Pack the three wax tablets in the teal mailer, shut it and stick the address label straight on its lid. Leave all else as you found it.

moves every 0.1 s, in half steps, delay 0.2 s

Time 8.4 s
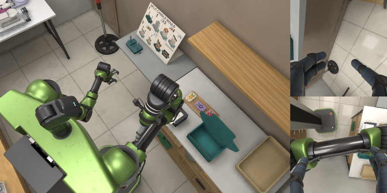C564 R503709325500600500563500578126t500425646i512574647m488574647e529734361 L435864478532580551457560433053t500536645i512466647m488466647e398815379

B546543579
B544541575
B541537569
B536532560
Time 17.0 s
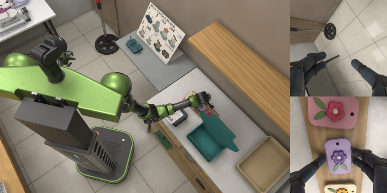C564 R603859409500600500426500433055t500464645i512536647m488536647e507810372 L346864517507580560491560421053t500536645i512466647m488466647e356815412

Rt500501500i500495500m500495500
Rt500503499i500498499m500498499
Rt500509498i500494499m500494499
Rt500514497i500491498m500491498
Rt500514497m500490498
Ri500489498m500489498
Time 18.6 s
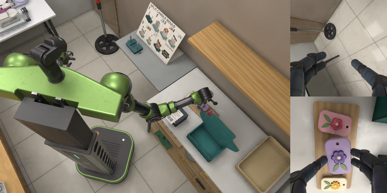C564 R605847404502599486436491424047t500468645i512532646m488533647e511807374 L346864517507580560491560421053t500536645i512466647m488466647e356815412

R527444445448448499500
R533442447451446500500
R535440450451446500500
R539436450451446500500
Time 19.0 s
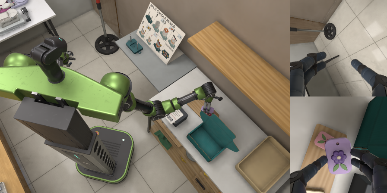C564 R610838394512590459461466414047t500468645i512532646m488533647e517804376 L346864517507580560491560421053t500536645i512466647m488466647e356815412

R540432451449446501500
R543428452449446501500
R544424454450446498500
R549420453450446498500
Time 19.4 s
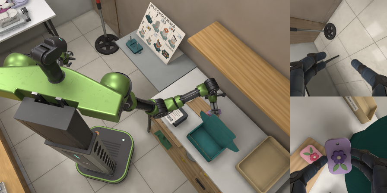C564 R617827385529575440489441420047t500468645i512532646m488533647e521801378 L346864517507580560491560421053t500536645i512466647m488466647e356815412

R549416453448446497500
R549416451447448495500
R545414451446448493500
R543412448446450493500
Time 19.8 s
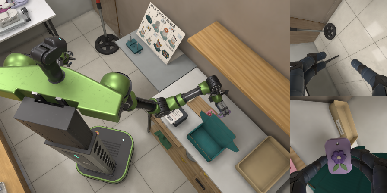C564 R626813377551555434511419442047t500468645i512532646m488533647e523799378 L346864517507580560491560421053t500536645i512466647m488466647e356815412

R536412447446450496500
R530414446445452499500
R522418444444452504500
R516422446443452507500
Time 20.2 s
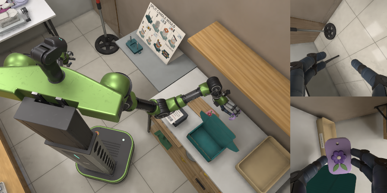C564 R635798369572532439521405475047t500468645i512532646m488533647e523800376 L346864517507580560491560421053t500536645i512466647m488466647e356815412

R506430442445452513500
R499438442447452517500
R489448441447452521500
R480458442449454524500
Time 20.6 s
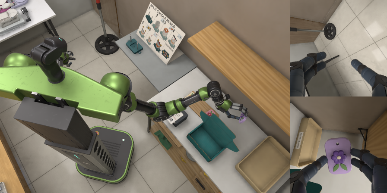C564 R639783358589516457526405519047t500468645i512532646m488533647e521802370 L346864517507580560491560421053t500536645i512466647m488466647e356815412

R472472444452454529500
R465482447456454535500
R458494451459452537500
R453500454460452539500
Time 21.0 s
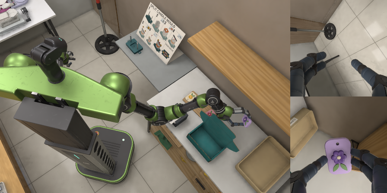C564 R637777349595521478529421553047t500468645i512532646m488533647e520803364 L346864517507580560491560421053t500536645i512466647m488466647e356815412

R447510460462450538500
R443518465463450539500
R442528470463448539500
R442534475464448541500
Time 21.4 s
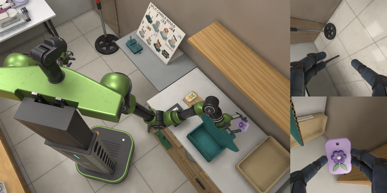C564 R629778342592539499525443578047t500468645i512532646m488533647e518804358 L346864517507580560491560421053t500536645i512466647m488466647e356815412

R441542477466448540500
R443548481466448540500
R446558482468446539500
R450566484468446539500
